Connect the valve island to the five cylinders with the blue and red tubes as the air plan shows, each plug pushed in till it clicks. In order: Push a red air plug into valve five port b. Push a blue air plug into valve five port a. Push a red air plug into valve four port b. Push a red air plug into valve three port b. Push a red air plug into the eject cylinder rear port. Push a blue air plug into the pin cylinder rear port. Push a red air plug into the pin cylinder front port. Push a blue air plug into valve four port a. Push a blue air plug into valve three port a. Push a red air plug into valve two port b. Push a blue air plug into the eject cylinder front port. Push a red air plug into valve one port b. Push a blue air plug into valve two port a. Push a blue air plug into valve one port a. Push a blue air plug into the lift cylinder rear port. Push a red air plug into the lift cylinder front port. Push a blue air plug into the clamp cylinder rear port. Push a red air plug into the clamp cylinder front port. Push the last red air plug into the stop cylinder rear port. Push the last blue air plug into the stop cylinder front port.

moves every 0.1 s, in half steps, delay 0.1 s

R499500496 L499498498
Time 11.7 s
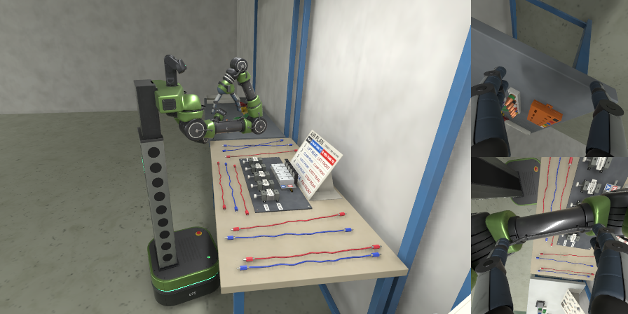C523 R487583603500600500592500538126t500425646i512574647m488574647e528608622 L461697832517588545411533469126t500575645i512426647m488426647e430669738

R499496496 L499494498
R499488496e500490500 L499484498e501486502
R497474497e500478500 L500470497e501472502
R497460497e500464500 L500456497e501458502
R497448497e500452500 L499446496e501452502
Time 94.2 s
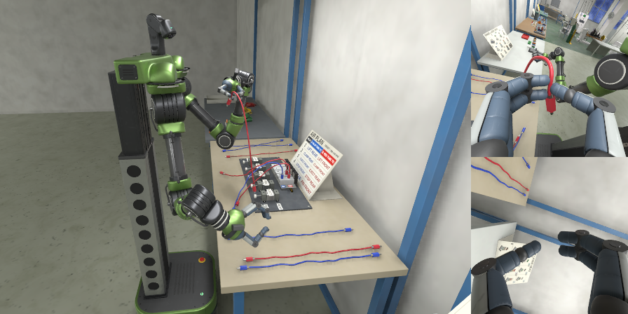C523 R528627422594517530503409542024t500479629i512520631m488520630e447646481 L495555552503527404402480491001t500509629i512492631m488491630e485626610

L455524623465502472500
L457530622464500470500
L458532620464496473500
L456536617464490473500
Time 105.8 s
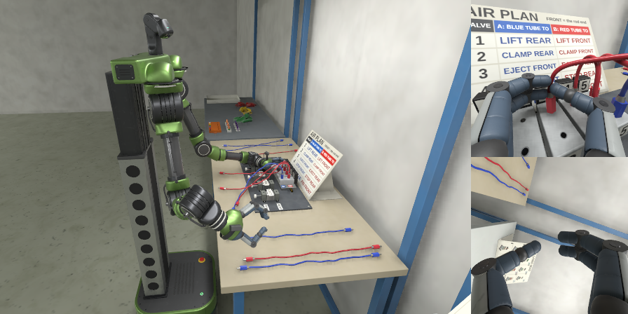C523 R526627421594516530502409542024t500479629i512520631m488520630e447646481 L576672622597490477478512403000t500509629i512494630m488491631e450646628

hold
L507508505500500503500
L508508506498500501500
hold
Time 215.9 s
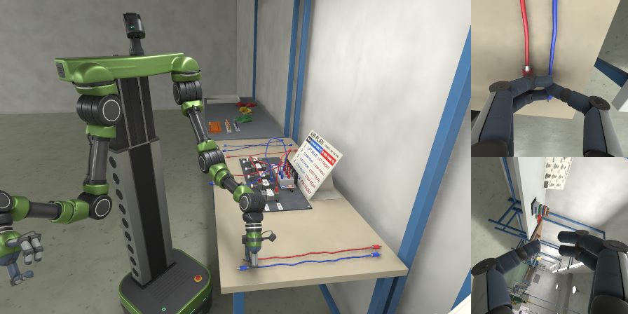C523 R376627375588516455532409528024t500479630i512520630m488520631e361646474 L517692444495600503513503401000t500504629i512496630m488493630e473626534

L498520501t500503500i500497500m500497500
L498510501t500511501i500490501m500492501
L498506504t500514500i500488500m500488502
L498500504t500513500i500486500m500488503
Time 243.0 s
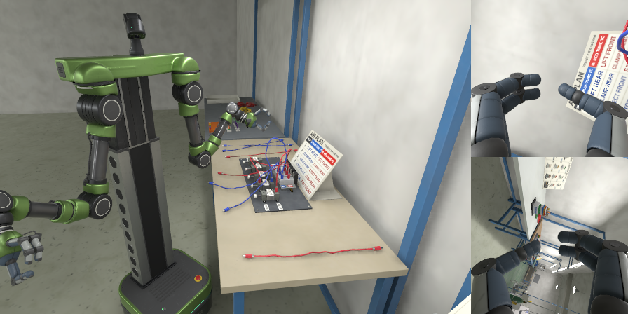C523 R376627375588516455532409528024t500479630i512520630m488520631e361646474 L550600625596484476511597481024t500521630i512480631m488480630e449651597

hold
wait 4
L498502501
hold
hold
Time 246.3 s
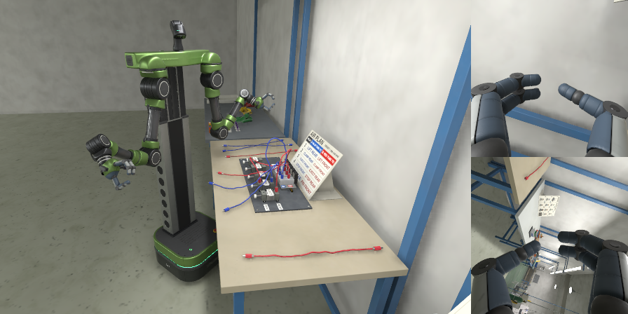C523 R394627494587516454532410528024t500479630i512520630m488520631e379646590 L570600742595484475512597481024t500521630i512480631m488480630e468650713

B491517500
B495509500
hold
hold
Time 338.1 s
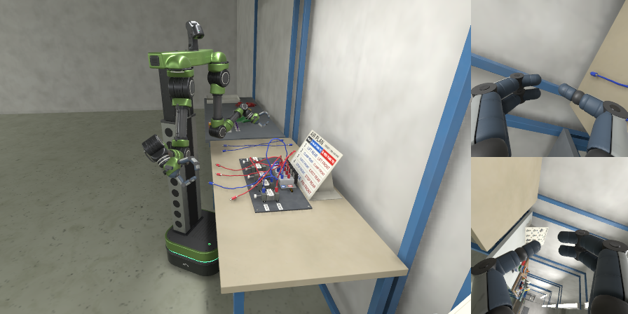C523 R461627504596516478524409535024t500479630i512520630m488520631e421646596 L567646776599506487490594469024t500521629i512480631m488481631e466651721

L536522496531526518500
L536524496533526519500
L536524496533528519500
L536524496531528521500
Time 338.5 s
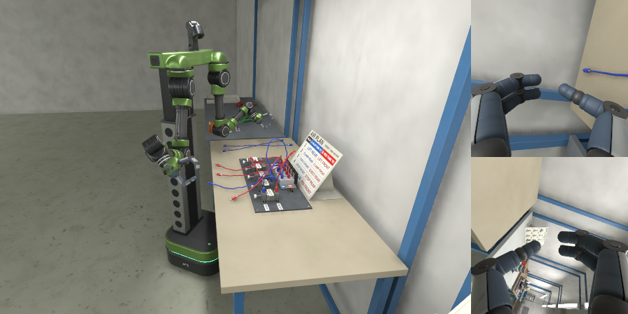C523 R461627504596516478524409535024t500479630i512520630m488520631e421646596 L573650774595520475477597489024t500521629i512480631m488480631e471651729

L537522494531528521500
L537522494531526521500
L537522494531526518500
L537524494531526518500
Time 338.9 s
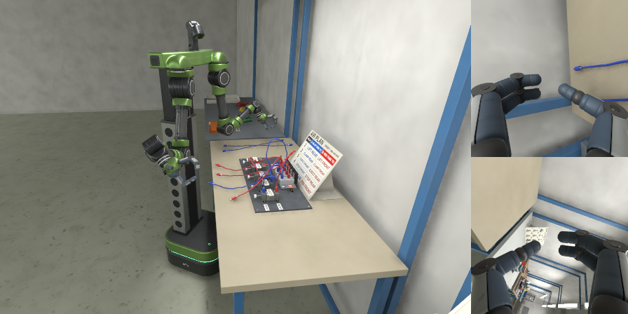C523 R461627504596516478524409535024t500479630i512520630m488520631e421646596 L579655773586537464465593513024t500521629i512480631m488480631e479650736

L537524494533528519500
L536522493533528519500
L536520493533526519500
L536520493531526518500
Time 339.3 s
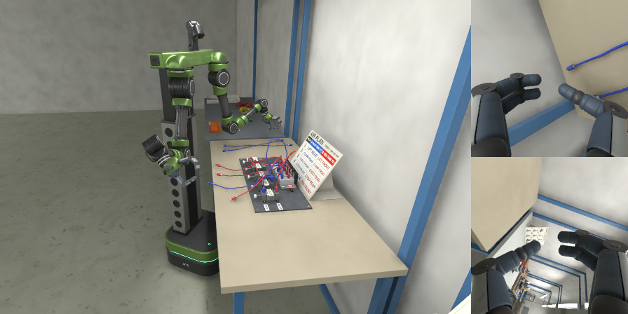C523 R461627504596516478524409535024t500479630i512520630m488520631e421646596 L586660771574554460459584537024t500521629i512480631m488480631e488648740

L533518493531526521500
L533516493531528521500
L532514491531528521500
L532514491531526521500
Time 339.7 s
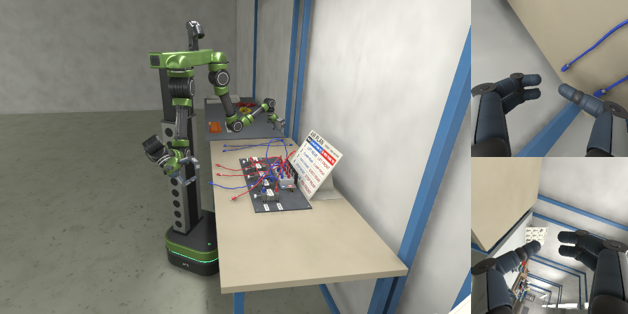C523 R461627504596516478524409535024t500479630i512520630m488520631e421646596 L592664770559570460458569559024t500521629i512480631m488480631e497646743

L529514491531526521500
L528516489531526521500
L526516491531526521500
L523518490531526521500
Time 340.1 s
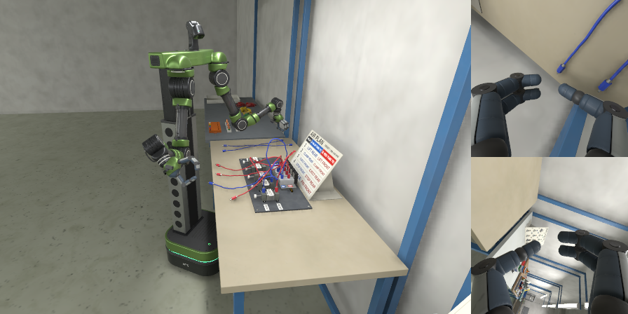C523 R461627504596516478524409535024t500479630i512520630m488520631e421646596 L598667768543584467462550577024t500521629i512480631m488480631e506642742

L521524490531526521500
L519528491531528521500
L516534491531528521500
L513534494530526519500
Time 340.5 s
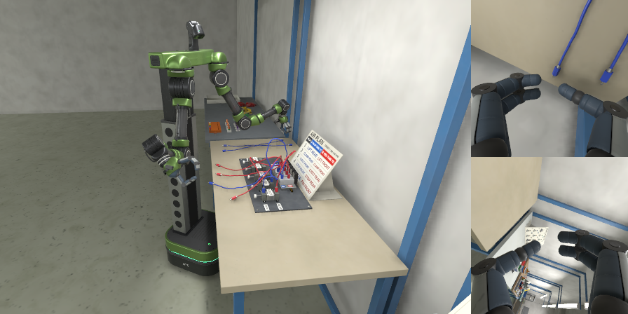C523 R461627504596516478524409535024t500479630i512520630m488520631e421646596 L601672767526594478471530591024t500521629i512480631m488480631e513640740

L508536493527524519500
L506532495526522518500
L505526496520516514500
L502518499515512508500
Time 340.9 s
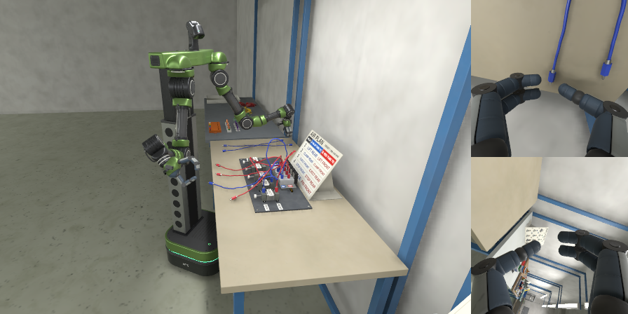C523 R461627504596516478524409535024t500479630i512520630m488520631e421646596 L603678766512599492483510598024t500521629i512480631m488480631e517638736

hold
hold
L498500501
L498500501500500500500
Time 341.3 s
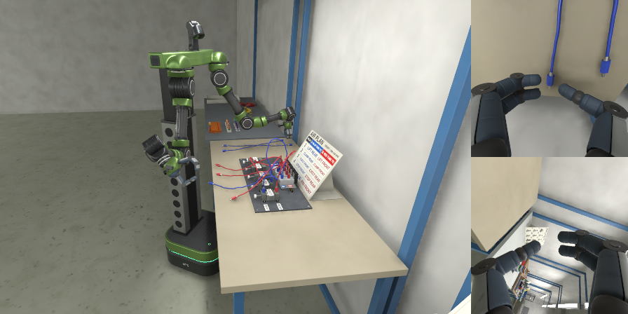C523 R461627504596516478524409535024t500479630i512520630m488520631e421646596 L604681766508600498488503599024t500521629i512480631m488480631e517638735

hold
L498504501t500496500i500503500m500503500
L498524501500502503500t500498499i500502499m500502499
L497546503t500497500i500503500m500503500
L496562501500502503500t500498499i500502499m500502499
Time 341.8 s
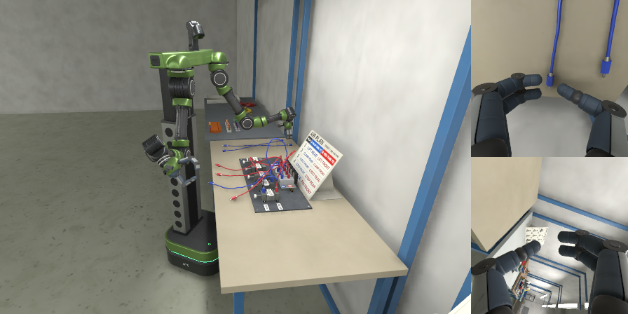C523 R461627504596516478524409535024t500479630i512520630m488520631e421646596 L604682766507600498489503599020t500519629i512482631m488482630e517638735

L496566501500502503500t500496498i500503499m500503499
L498560501t500499500i500501500m500501500
L498550501t500498500i500502500m500502500
L498534501t500497502i500504501m500504501
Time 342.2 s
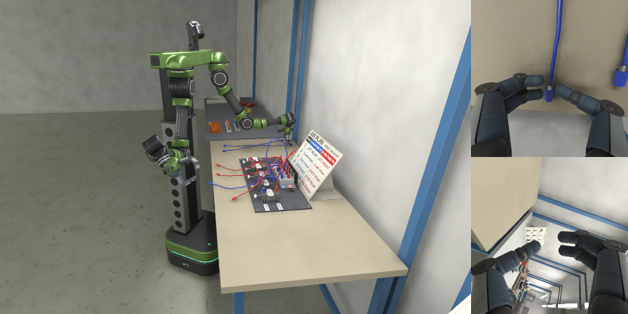C523 R461627504596516478524409535024t500479630i512520630m488520631e421646596 L603694766505600498490503599015t500516628i512484630m488485630e517638735

L498520501
Lt500496501i500504501m500504501
Lt500496501i500505500m500505500
Lt500496501i500505500m500505500
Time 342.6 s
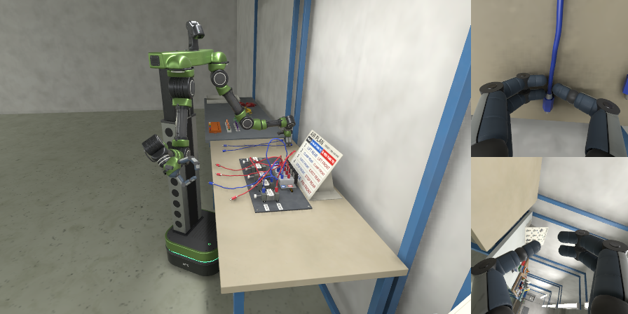C523 R461627504596516478524409535024t500479630i512520630m488520631e421646596 L603698766505600498490503599007t500513629i512488631m488488631e517638735

Lt500496501i500505500m500505500
Lt500500501i500506499m500500499
Li500507499
hold
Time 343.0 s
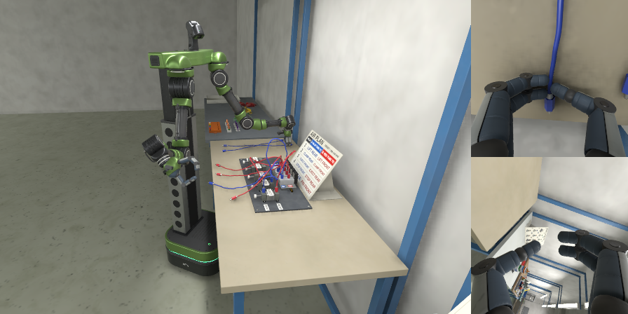C523 R461627504596516478524409535024t500479630i512520630m488520631e421646596 L603698766505600498490503599002t500510630i512491632m488491632e518638735

L497504500t500498499i500502498m500503499
L497494500t500495497i500503497m500505498
L497480500t500492495i500505495m500507497
L498458501i500507496
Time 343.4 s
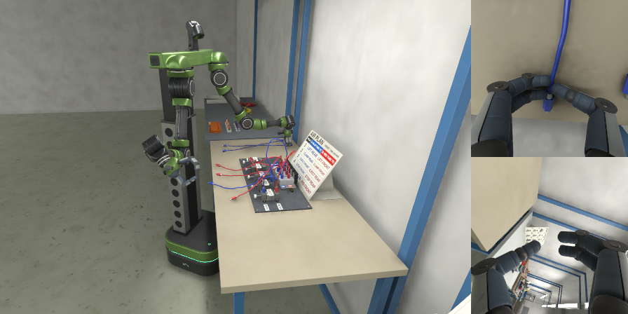C523 R461627504596516478524409535024t500479630i512520630m488520631e421646596 L603698766505600498490503599002t500511630i512493632m488491631e517638735

L498442501t500494497i500505497m500504498
L498452501t500497499i500503498m500502499
hold
Lt500496498i500504498
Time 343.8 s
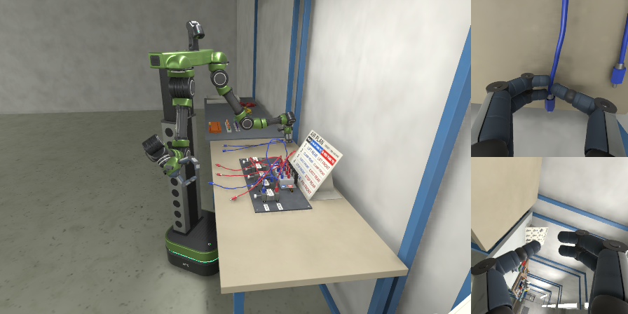C523 R461627504596516478524409535024t500479630i512520630m488520631e421646596 L603690766505600498490503599002t500510629i512493631m488491630e517638735

hold
hold
hold
L497494500
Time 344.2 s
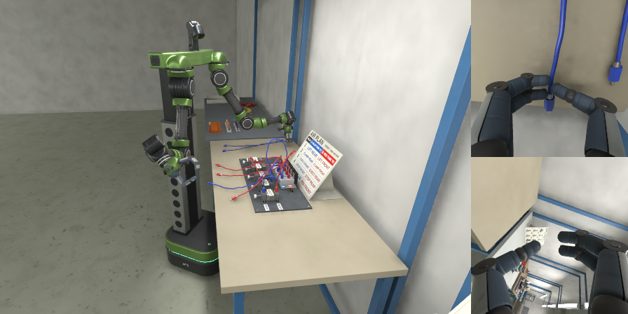C523 R461627504596516478524409535024t500479630i512520630m488520631e421646596 L603689766505600498490503599002t500511629i512492631m488491631e517638735

L492470488492500497500
L488442474482500492500
L479416457475502487500
L469404445470504484500
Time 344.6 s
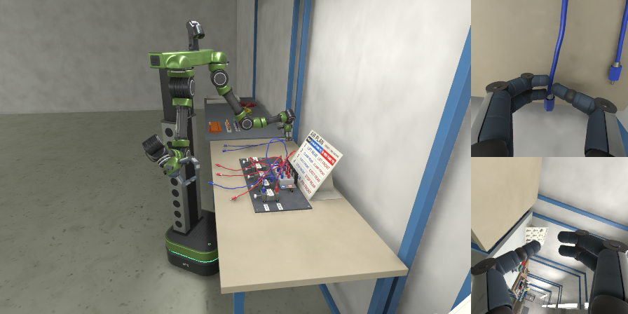C523 R461627504596516478524409535024t500479630i512520630m488520631e421646596 L603684764507600493490507599002t500511629i512492631m488491631e516639735

L456412430465506480500t500495497i500505497m500504498
L448430418460506479500t500494497
L440454409459504480500t500494496i500506496m500505497
L433472404457504481500t500493496
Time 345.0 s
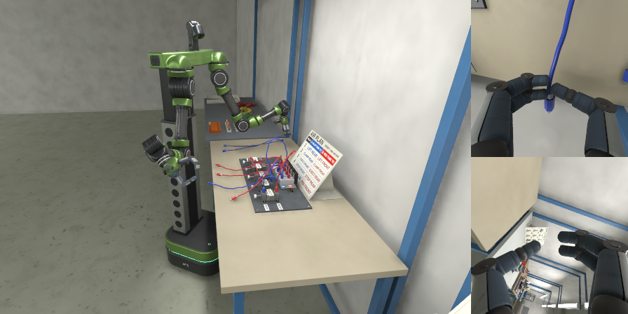C523 R461627504596516478524409535024t500479630i512520630m488520631e421646596 L596669751518595474495528596002t500510629i512492631m488491631e508643734

L428486401456504483500t500493496i500507496m500506497
L424490399454504484500
L423490398454502487500t500493496
L421488399454500489500
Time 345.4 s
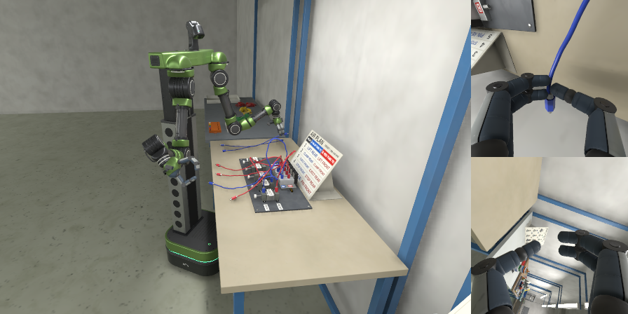C523 R461627504596516478524409535024t500479630i512520630m488520631e421646596 L584665733528582450501551586000t500510629i512493631m488492630e493648731

L419486400454502495500
L418480402453502498500
L416476403453502501500
L416472406453502504500
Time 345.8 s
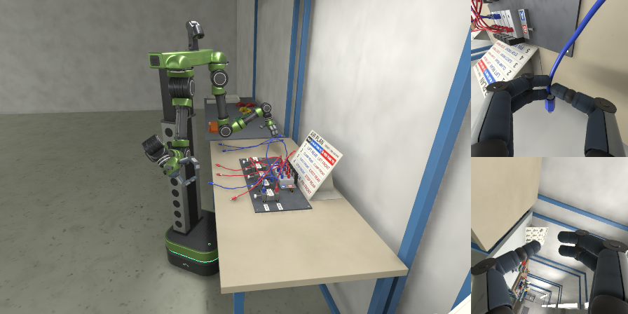C523 R461627504596516478524409535024t500479630i512520630m488520631e421646596 L570662715531564430504573569000t500510629i512493631m488492630e476651728

L415468407454504508500
L416462409455504509500
L417458410456506514500
L419456412458508515500
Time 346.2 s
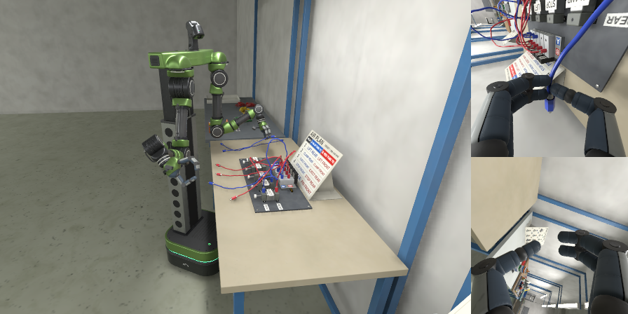C523 R461627504596516478524409535024t500479630i512520630m488520631e421646596 L555656697528544415502588547000t500510629i512493631m488492630e461651726

L420454410459510520500
L420452410460510521500
L423450411461512525500
L426446414464514529500
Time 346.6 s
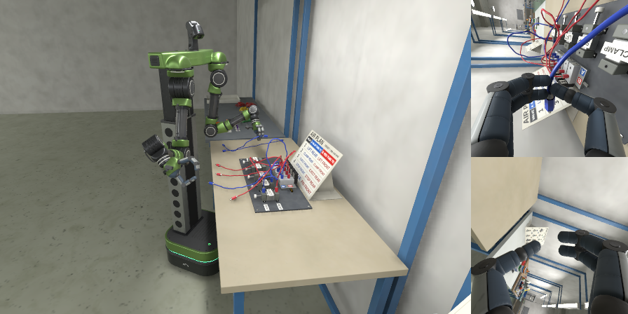C523 R461627504596516478524409535024t500479630i512520630m488520631e421646596 L541647680520525405494597524000t500510629i512493631m488492630e451650726

L430442415465516530500
L434436417468518530500
L442430421471518533500
L448424424472520535500
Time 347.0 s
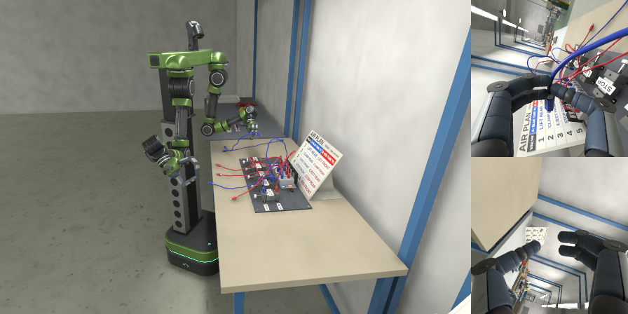C523 R461627504596516478524409535024t500479630i512520630m488520631e421646596 L528636664509507401478598505000t500510629i512494631m488492630e448649730

L454416429475520535500
L459408435476520537500
L467400444477520538500
L474396454480520538500
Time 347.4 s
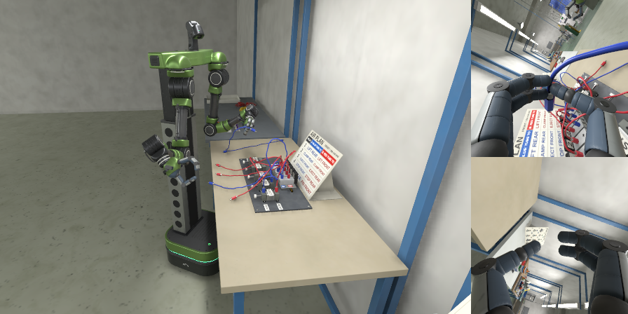C523 R461627504596516478524409535024t500479630i512520630m488520631e421646596 L519621651498492400458591494000t500510629i512494631m488492630e455650731

L485400473484516540500
L495410491489510539500
L498440501492506528500
L498470504t500495498i500504498m500504498
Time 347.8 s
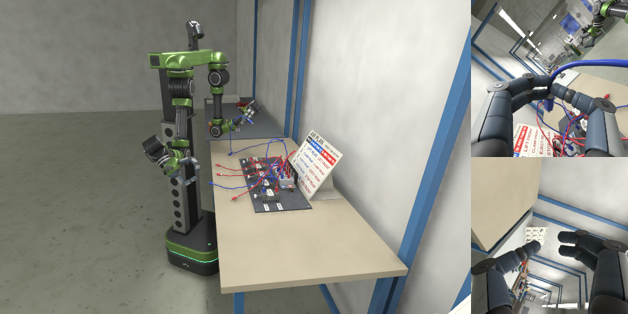C523 R461627503596516478524409535024t500479630i512520630m488520631e421646596 L516604645492481402437577490000t500510629i512494630m488492631e467651728

Lt500497499i500502499m500502499
L498498504498500501500
Lm500503498
L500500503
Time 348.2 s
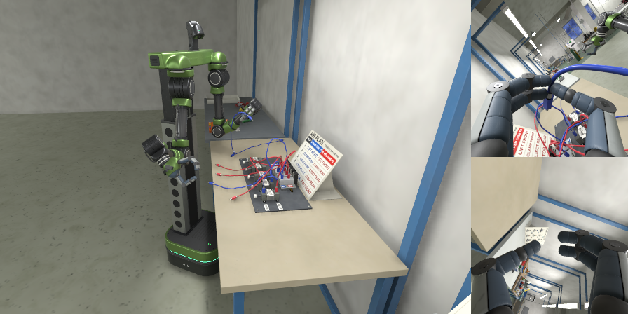C523 R461627504596516478524409535024t500479630i512520630m488520631e421646596 L516600645492479403432573490001t500510629i512494631m488491631e469651727

L512514505502494506500
L530538511506484519500
L546562513508474528500
L553576512506470532500
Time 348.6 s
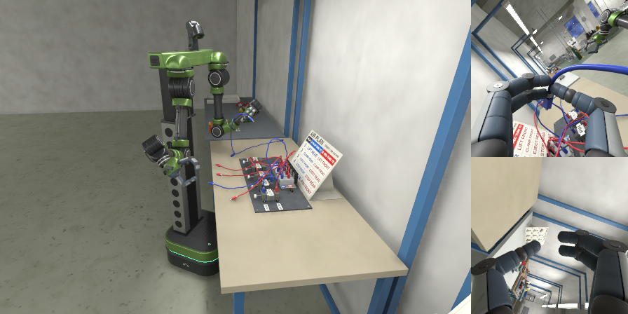C523 R461627503596516478524409535024t500479630i512520630m488520631e421646596 L518603645496480402430570488001t500510630i512494631m488491631e467651728

L554584511503466531500
L555588508501464528500
L555590506499462527500t500496497i500503498
L556588504497462527500t500495497i500504498m500504498
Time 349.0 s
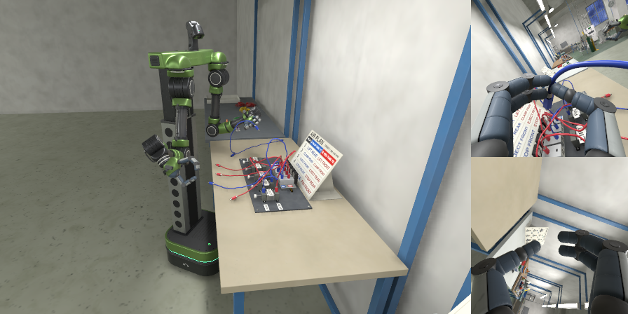C523 R461627504596516478524409535024t500479630i512520630m488520631e421646596 L529617647519484403421556475001t500510630i512494631m488491631e457650731

L557588501497462527500t500494496m500505497
L555590500497462527500i500505497
L554590496497462527500t500493496m500506497
L554590493494462526500i500506497m500506497
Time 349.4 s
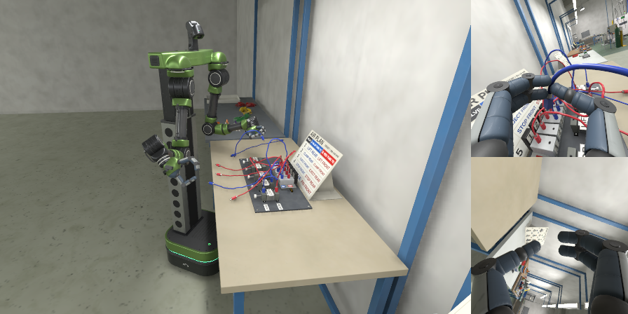C523 R461627503596516478524409535024t500479630i512520630m488520631e421646596 L540633646543487411421542456000t500510629i512494630m488491631e450649734

L556588486494462526500t500493496
L557588480492462528500
L556582467492462528500
L557574453491464526500
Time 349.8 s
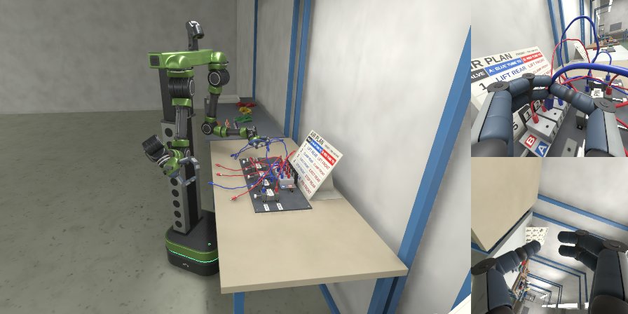C523 R461627504596516478524409535024t500479630i512520630m488520631e421646596 L550650644564493424428527437000t500509629i512494630m488492631e450649736

L554556446491466523500
L547542447491472521500
L536526456493478517500
L524516466495484512500
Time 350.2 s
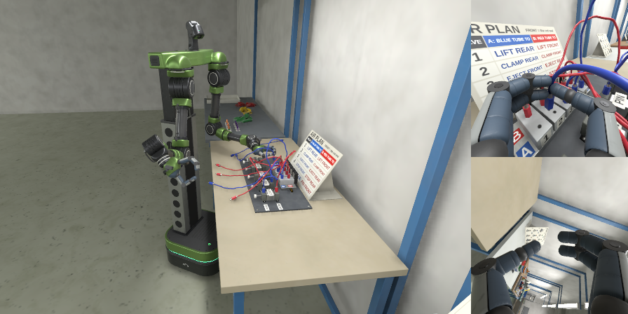C523 R461627503596516478524409535024t500479630i512520630m488520631e421646596 L561662636579500439440514421000t500509629i512494630m488492630e458650735

L514508480
L506504489498496504500t500494497i500505498m500504498
Lt500496498i500503498m500503498
L502498499t500497499i500502499m500502499
